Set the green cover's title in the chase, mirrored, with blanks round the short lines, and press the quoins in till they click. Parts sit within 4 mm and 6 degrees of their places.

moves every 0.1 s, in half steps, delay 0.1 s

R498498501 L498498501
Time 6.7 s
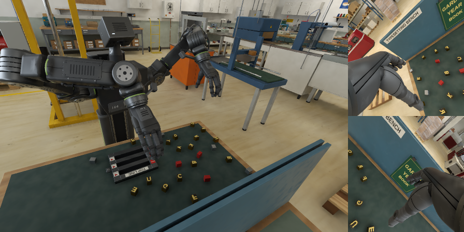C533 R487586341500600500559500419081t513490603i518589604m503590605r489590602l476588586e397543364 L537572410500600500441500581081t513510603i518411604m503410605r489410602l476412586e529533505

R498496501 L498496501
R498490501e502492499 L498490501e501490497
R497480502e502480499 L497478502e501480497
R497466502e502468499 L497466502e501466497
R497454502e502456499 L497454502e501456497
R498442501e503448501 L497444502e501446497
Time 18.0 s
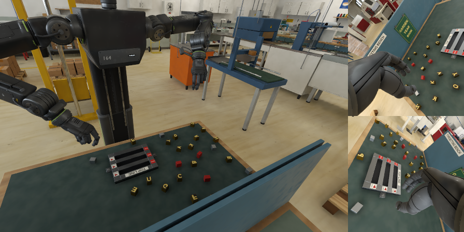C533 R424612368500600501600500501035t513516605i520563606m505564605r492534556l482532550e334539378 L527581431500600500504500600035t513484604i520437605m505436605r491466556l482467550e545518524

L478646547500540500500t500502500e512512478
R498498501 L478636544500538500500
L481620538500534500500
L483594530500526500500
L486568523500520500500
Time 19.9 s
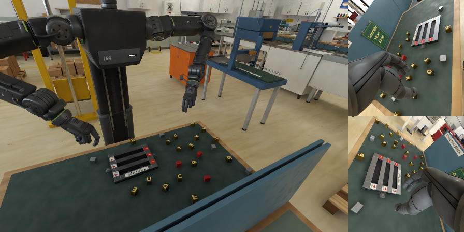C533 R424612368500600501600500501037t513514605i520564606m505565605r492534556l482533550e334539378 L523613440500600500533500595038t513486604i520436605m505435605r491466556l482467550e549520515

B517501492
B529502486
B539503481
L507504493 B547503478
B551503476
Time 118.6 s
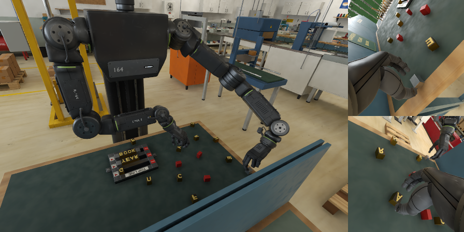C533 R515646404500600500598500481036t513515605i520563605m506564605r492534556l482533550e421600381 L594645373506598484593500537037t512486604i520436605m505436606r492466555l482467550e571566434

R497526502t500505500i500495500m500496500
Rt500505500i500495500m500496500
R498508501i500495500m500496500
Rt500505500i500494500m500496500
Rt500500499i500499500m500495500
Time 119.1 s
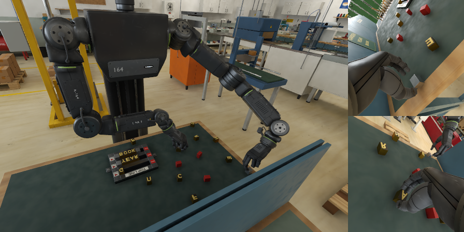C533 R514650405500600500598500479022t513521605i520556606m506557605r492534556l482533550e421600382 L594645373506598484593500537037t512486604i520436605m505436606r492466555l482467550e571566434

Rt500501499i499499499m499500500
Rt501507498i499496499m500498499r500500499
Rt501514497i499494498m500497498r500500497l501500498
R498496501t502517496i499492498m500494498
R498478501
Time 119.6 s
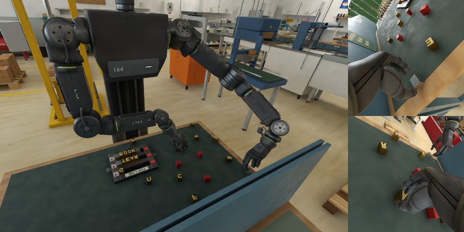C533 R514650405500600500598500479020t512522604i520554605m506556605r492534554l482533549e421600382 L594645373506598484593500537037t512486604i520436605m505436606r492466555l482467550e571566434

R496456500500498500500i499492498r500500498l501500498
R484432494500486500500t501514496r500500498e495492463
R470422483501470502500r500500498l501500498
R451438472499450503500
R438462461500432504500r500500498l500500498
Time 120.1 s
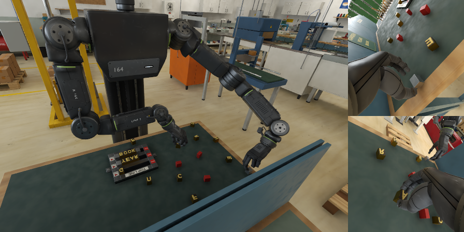C533 R512640403500600500599500488019t512523604i520555605m505556605r492534551l483533546e418599374 L594645373506598484593500537037t512486604i520436605m505436606r492466555l482467550e571565434

R427482456500422504500
R423492454500416504500
R422496452499414506500t502514496m500493497r500501498l500501499 L497498502
R422498452499414506500
R421498450499414506500
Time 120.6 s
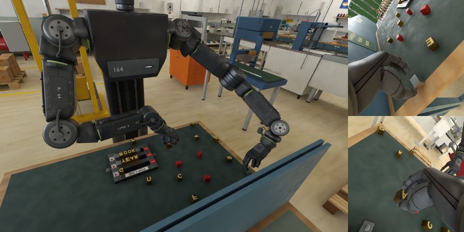C533 R498637395497600498591504541019t512523604i520555605m506556605r492534549l482533544e411588351 L594645373506598484593500537037t512486604i520436605m505436606r492466555l482467550e571566434

R421498450499414506500
R423498449498414504500r499501499l500501499
R423498449498414504500
R421498450498414504500
R421498450498414504500
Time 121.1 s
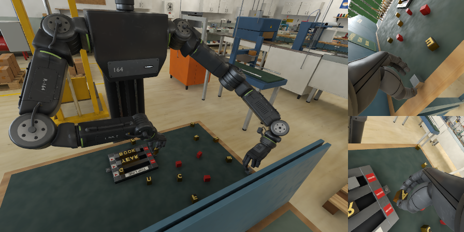C533 R483637385497600493553508584019t512523604i520555605m506556605r491535548l482534543e409573335 L594645373506598484593500537037t512486604i520436605m505436606r492466555l482467550e571566434

R420498452497414502500
R422498452498414501500
R421500450497414502500
R422506452497414502500
R427514456496420500500
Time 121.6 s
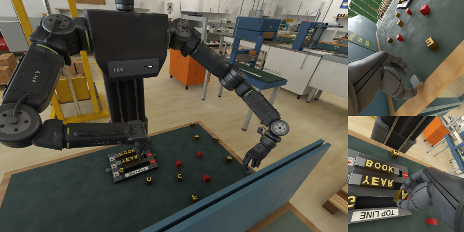C533 R468637376501599490498510599019t512523604i520555605m506555605r491535548l482535543e408565330 L594645373506598484593500537037t512486604i520436605m505436606r492466555l482467550e571565434

R435520461497430499500
R447520469497446499500
R462516477498460501500
R475510487498476501500
hold
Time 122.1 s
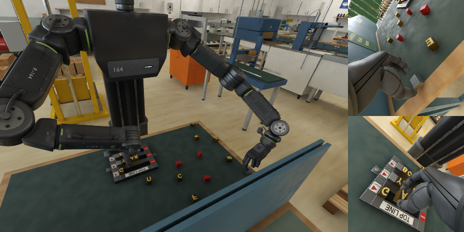C533 R458640369505599489459512590019t512523604i520555605m506555605r491535548l482535543e407562328 L594645373506598484593500537037t512486604i520436605m505436606r492466555l482467550e571565434

hold
hold
hold
R497504499503502498500 L498510501500488500500t500498500i500502500m500503499
R496508498507504496500 L498522501500476500500t500495500i500504500m500505499
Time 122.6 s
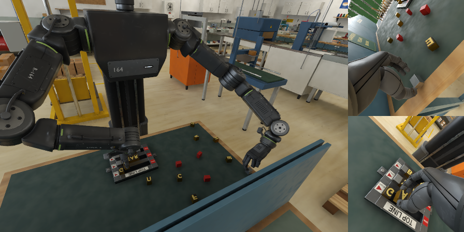C533 R457641369506599489456512589019t512523604i520555605m506555605r491535548l482535543e407562328 L594645373506598484593500538037t512485604i520436605m505436605r492466555l482467550e571566434

R494514499508504497500e494502502 L497526502500476500500i500504500m500505500
R496518500e499504503 L496524500t500496500i500504500m500504500
R497518502e504506502 L496514500t500496500i500504500m500504500
R498516501e504506502 Li500504500m500505500
R497512502 Lt500497500i500504500
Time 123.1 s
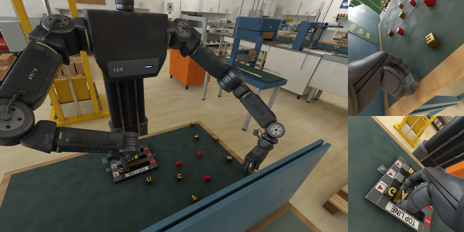C533 R457644368506600493457509590019t512523604i520555605m506555605r491535548l482535543e406563329 L594650373508599485588500547024t513479604i520443605m505443605r492466555l482467550e569568434

R496508505 Lt500496500i500504500m500504500
R497506502506500501500 Lt500501500i500504500m500499500
R497506499512502504500 Lt500498500i500501500m500501500
R500510496517502508500 L498500501t501492498i500502499m500504498r500500499l500500499
R498510494518500510500 L498496501t502485496i499505498m500507497r500500497l500500498
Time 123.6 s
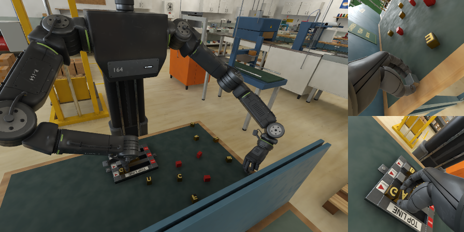C533 R456646369504600498458504591019t513523604i520555605m506555605r491535548l482535543e407565330 L594650373508598485588500547022t512479605i520445605m505445605r492466555l482467550e569568434

R496508493 L498478501t502484495i499506498e511484510
R494506494 L498460501t501485496i499507498m500507498l500500498e519474523
R493502497503500501500 L497460502r500500498l500500498
L495472503r500500498
Lr500500498l501500498
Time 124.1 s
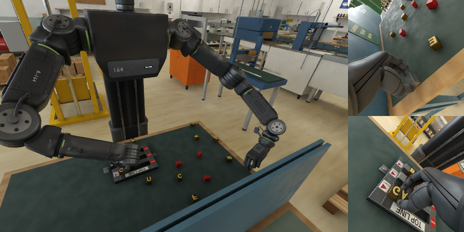C533 R456647368501600504458497591019t512523604i520555606m506555605r491535548l482535543e408566330 L594645373508598485588500547020t513477604i520445605m505445605r492466551l482467547e572565438

L497492499
Lr500500498l500499498
hold
hold
Lr500499498l500499498
L494496502
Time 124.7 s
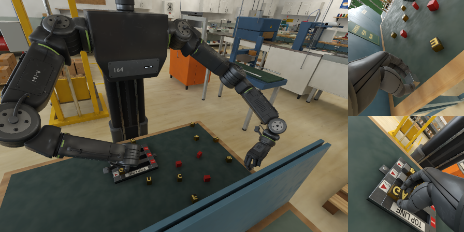C533 R456647368501600504458497591019t512523604i520555606m506555605r491535548l482535543e408566330 L594644373508599485588500547020t513477604i520445605m505445605r492466549l482465544e572564438

L493496500
hold
L494496502r499499499
hold
hold
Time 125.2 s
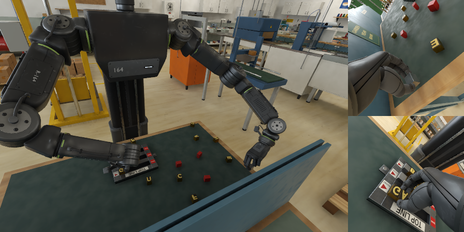C533 R456647368501600504458497591019t512523604i520555606m506555605r491535548l482535543e408566330 L593644373508599485588500547020t513477604i520445605m505445605r491465547l482465543e572564439

hold
R496502500t502512497i499493498m499494498r500501499 L469468503500510500500
Rt501505499i500497499m500498499 L438444506501522497500
R496502500t500499500i500501500m500501500r500499500 L397446513501538497500
R496498500t500499500i500501500r500499500 L365464519502548496500
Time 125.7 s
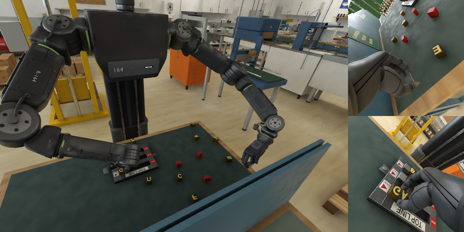C533 R456648368501600504458497591021t512522604i520555606m506556605r491536547l482535543e408566330 L586639374508598484592499539020t513477604i520445605m505445605r491465547l482465543e574560445

R497476499t500498500i500502500m500502500e508474486 L345484520502556496500
R493454497500502500500t500498500i500502500m500502500e501456476 L336492521501560497500
R478444488500512500500t500496500i500505500m500505500r500500501 L331496522501562497500
R456450478500524500500t500494500i500508500m500506500r500499503l500498502 L332498523501562497500
R425466464498542501500l500499504 L331496522501562497500e493516478
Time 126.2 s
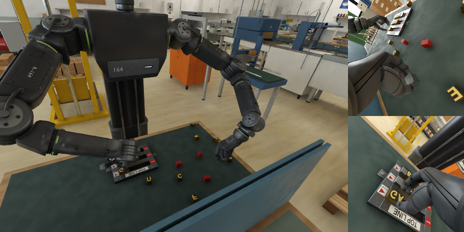C533 R453641366502600503462498593030t512518604i520561606m506561605r491535548l482534543e404559327 L556637377504598483600496500020t513477604i520445605m505445605r491465547l482465543e574560448

R401480452498554501500i500504500m500503500r500499506 L330496523499562498500
R385492442498564501500l500500502 L329496521498562497500
R378498438498568501500l500500501 L331496522498562497500
R375500437498570504500r500500502l500500501 L333496521498560497500
R378498438498568504500 L336496521498560497500e463548426
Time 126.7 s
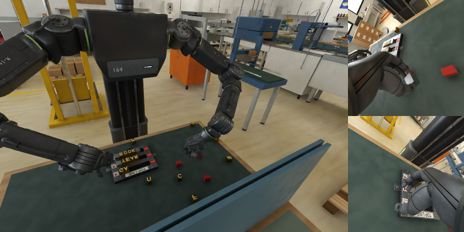C533 R432638355502600502503498600037t512515604i520565606m506564605r492534554l482533547e376550333 L522637381500598481591493459020t513477604i520445605m505445605r491465547l482465543e571566441

R388498443498562504500r500500501l500500501 L339498522498560497500e460540407
R402498451497554502500l500500501 L339498522498560497500e456528386
R423500461497544502500l500500501 L338498520496560498500e449516367
R444500472498532501500l501500501 L340498521496560498500e434508355
R466500484 L355506521497556499500e423508364
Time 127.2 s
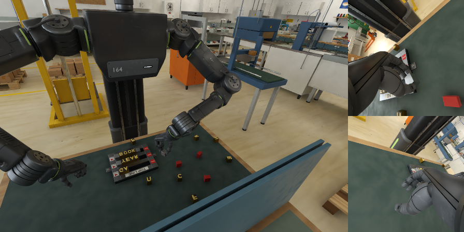C533 R414638345501600500538500592037t512515604i520565606m506564605r492534555l482533549e359543342 L490637385494598481567489427020t513477604i520445605m505445605r491465547l482465543e562572418

Rl501500501 L375516520497550499500t500487496m500508497r500499500e415514388
L402522517499538498500
L429520514499528498500e438512443
L456514509e460506464
L480508506498508501500
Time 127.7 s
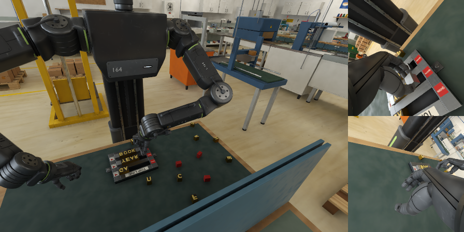C533 R411638344500600500542500591037t512515604i520565606m506564605r492534555l482533550e358542343 L470640388491598482546488412020t513477604i520445605m506446605r491464547l482465543e548574402

L492502503
hold
hold
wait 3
R502498503 L505500504
R503498505
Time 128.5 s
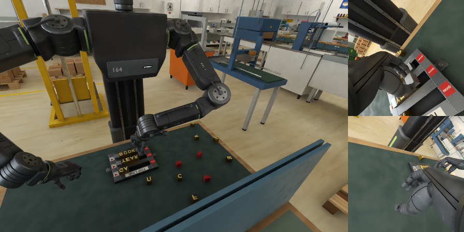C533 R412638344500600500541500591037t512515604i520565606m506564605r492534555l482533550e358542343 L469641388490598481545488411020t513477604i520445605m506446605r491464547l482465543e547575401

L505502504
hold
R502498503 L502500503
hold
hold
L501504502502502503500
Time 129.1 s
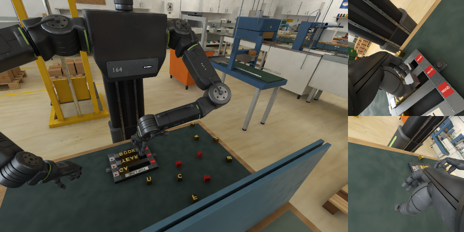C533 R412638345500600500542500591037t512515604i520565606m506564605r492534555l482533550e358542343 L470641388490598481545488411020t513477604i520445605m506446605r491464547l482465543e547575401

L501510502503506505500
L499516503
L499520503
L499520503
L500518504
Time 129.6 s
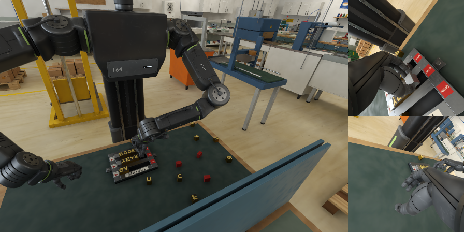C533 R412638345500600500541500591037t512515604i520565606m506564605r492534555l482533550e358542343 L469644388487598483543490410020t513477604i520445605m506446605r491464547l482465543e546576402

L500512504
L499508506
L499506503505500504500
L502506499511500507500
L502510496515500509500
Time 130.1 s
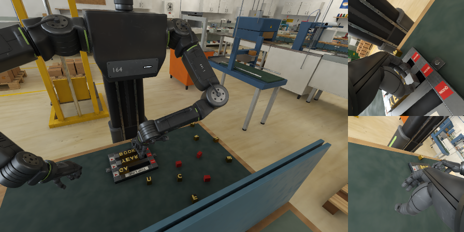C533 R412638345500600500541500591037t512515604i520565606m506564605r492534555l482533550e358542343 L469646388486598486543493410020t513478604i520446605m506446605r491464547l482465543e545577402

L501510494518500510500
L498508497
L496504498
L496502500t501486497i500506499
hold
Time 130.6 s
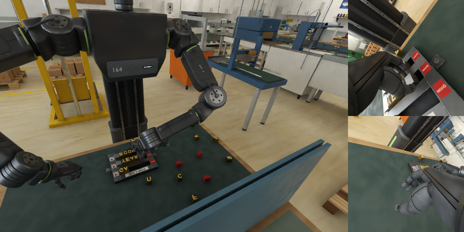C533 R412638345500600500541500591037t512515604i520565606m506564605r492534555l482533550e358542343 L469648387482598494543502410020t513478604i520446605m506446605r491464547l482465543e543578402

hold
hold
hold
L501500502t500493498i499503499m499504498
L501502502t500500499i499500500m500501500
Lt500501500i500499500m500499500
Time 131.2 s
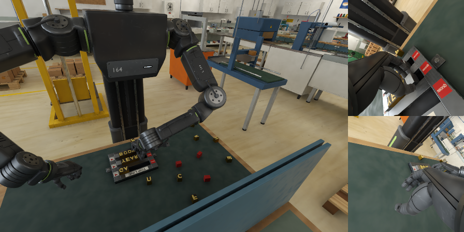C533 R412638345500600500541500591037t512515604i520565606m506564605r492534555l482533550e358542343 L469648387482598494543502410020t513478604i520445605m505446605r491464547l482465543e543578402

L501498502t500501500i500498500m500498500
L499476503t500501500i501497500m500497500
L503454505500498500500t500502500i500496500m500497500
L520448513502486499500t500507500i500491500m500492500r500501503l500501503
L543456527501472497500t500505500i500493500
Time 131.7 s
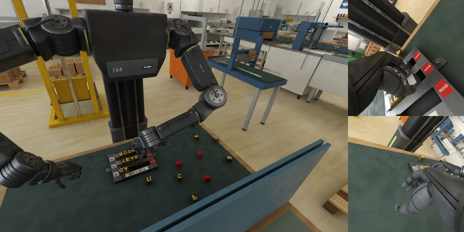C533 R412638345500600500541500591037t512515604i520565606m506564605r492534555l482533550e358542343 L469644387482598493544502410027t513481604i520442605m505442605r491464547l482465543e546576402

L573474544502452496500i500495500r500502506l501502505e589472574
L593486557504436495500r500500503l500501503
L608494566506424494500m500499500r500500503l500500502
L613496570507420493500r500500502l500500501
L616498571507418493500l500500501
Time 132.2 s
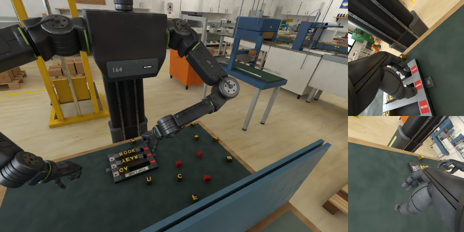C533 R412638345500600500541500591037t512515604i520565606m506564605r492534555l482533550e358542343 L485640396488599490573502432037t513486604i520436605m505436605r491465553l481466548e565570423

L615498569508420495500r500500502l500500501
L618500570508420495500l500500501
L618500570510420496500r500500501l501500501
L618500570510418496500r500501501
L619500569510418496500
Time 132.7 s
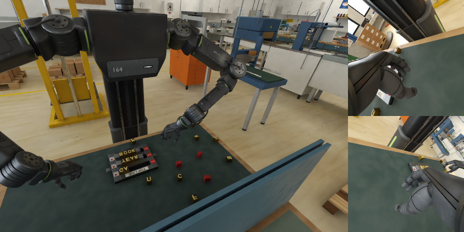C533 R412638345500600500541500591037t512515604i520565606m506564605r492534555l482533550e358542343 L508640409497600492598502482038t513486604i520436605m505436605r491466555l482467549e576555453

L618498567509418499500
L617500565509420499500l500501501
L608512562509426499500
L596522555507436500500
L577528543506450498500
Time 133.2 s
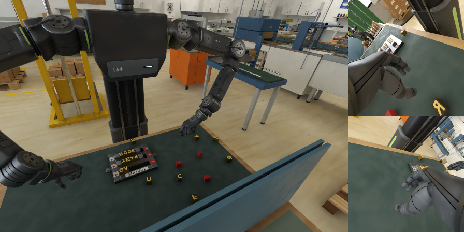C533 R412638345500600500541500591037t512515604i520565606m506564605r492534555l482533550e358542343 L530641422500600498594501535038t513486604i520436605m505436605r492466556l482468550e576540471

L558526532504462500500
L534518521
L517510513502488499500
hold
hold
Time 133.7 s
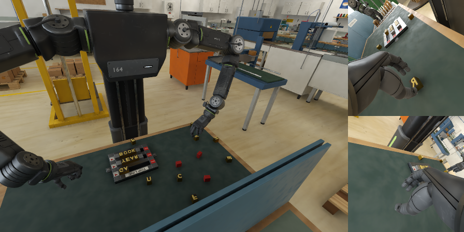C533 R412638345500600500541500591037t512515604i520565606m506564605r492534555l482533550e358542343 L540645427500600500584500554038t513486604i520436605m505436605r492466556l482468550e576538473

hold
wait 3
L496498500
L494498499
hold
hold
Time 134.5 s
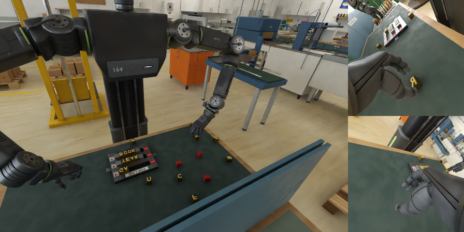C533 R412638345500600500541500591037t512515604i520565606m506564605r492534555l482533550e358542343 L540645427500600501584500554038t513486604i520436605m505436605r492466556l482468550e576538473

hold
hold
L501512502498492501500t500495500i500505500m500505500
L504524502498486501500
L502530503t500495500i500505500m500505500
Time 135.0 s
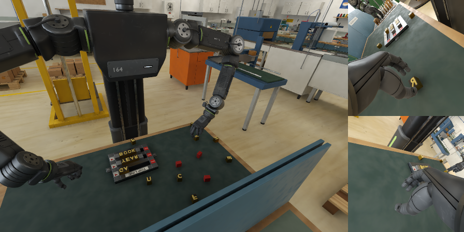C533 R412638345500600500541500591037t512515604i520565606m506564605r492534555l482533550e358542343 L540646427500600500582500557031t513483604i520439605m505439605r492466556l482468550e576539473

L502526503t500496500i500505500m500505500
L499518503t500496500i500505500m500505500
Lt500496500i500505500m500505500
Lt500496500i500506500m500505500
Lt500499500i499501500m500501500
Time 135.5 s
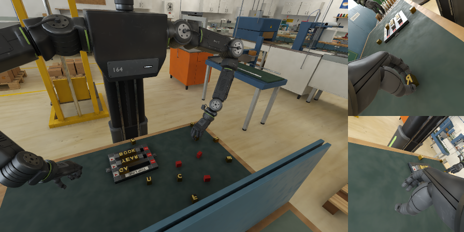C533 R412638345500600500541500591037t512515604i520565606m506564605r492534555l482533550e358542343 L540650427500600500581500559022t513479605i521445606m505445606r492466556l482468550e575542472

Lt500493498i499503499m500503499r500500499l500499499
Lt501487496i499505498m500505497r500500497l501500498
Lt501484496i499507498m499507497
L500496500l501500498
L498478501t501485496i499508498m499507498r500500498l501500498
L497458499500498500500r500500498
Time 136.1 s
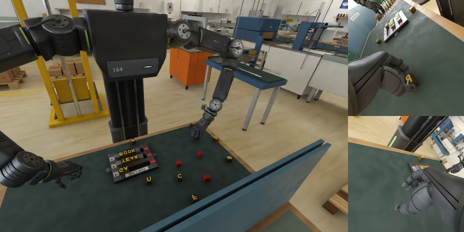C533 R412638345500600500541500591037t512515604i520565606m506564605r492534555l482533550e358542343 L540649427500600500581500559020t513477604i520445605m505445605r492467553l483467548e576541472

L485444491502492499500r500500498l500500498
L471438480502484499500
L457440473502480499500m500508497r500500498l500500498
L455454470501478497500
L453472466499478498500
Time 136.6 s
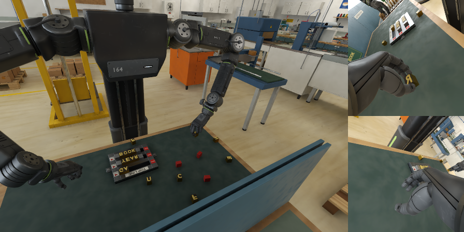C533 R412638345500600500541500591037t512515604i520565606m506564605r492534555l482533550e358542343 L536639424501600501576499565019t513477604i520446606m505445605r492467550l482467545e576535474

L454486468500478500500r500499498l500499499
L454494468500476500500
L456498468500476500500
L455498467499474498500
L434498452501466497500r500499499l500499499
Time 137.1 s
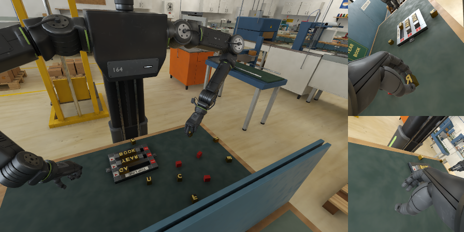C533 R412638345500600500541500591037t512515604i520565606m506564605r492534555l482533550e358542343 L527637418501600503566497575019t513477604i520446606m505445605r492466548l482466544e575540473

L409498432501452497500
L387496415502440496500
L376496406502432496500
L372494403503430498500
L371494404503430498500r499499499
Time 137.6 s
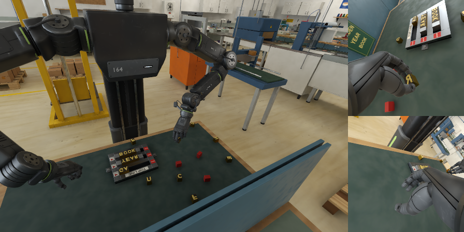C533 R412638345500600500541500591037t512515604i520565606m506564605r492534555l482533550e358542343 L508637404502600505537494593019t513477604i520446606m505445605r492465547l482465543e565567469

L369496405504430500500
L367496406504432500500
L363494404504432500500e262634457
L366494405504432500500e200600486
L375504416506436501500e198558495
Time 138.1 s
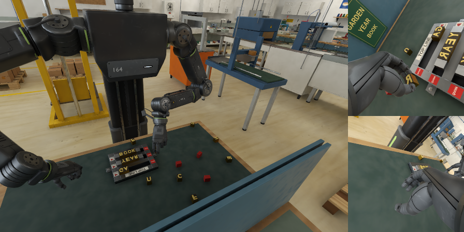C533 R412638345500600500541500591037t512515604i520565606m506564605r492534555l482533550e358542343 L482637384499600508490492599019t513477604i520446606m505445605r491464547l482465543e526597460

R499500503500502500500 L391516429507444500500e245520479
L414522446506456501500e321498464
L435522458503468501500e387492460
R504498502 L460516474501480502500
hold
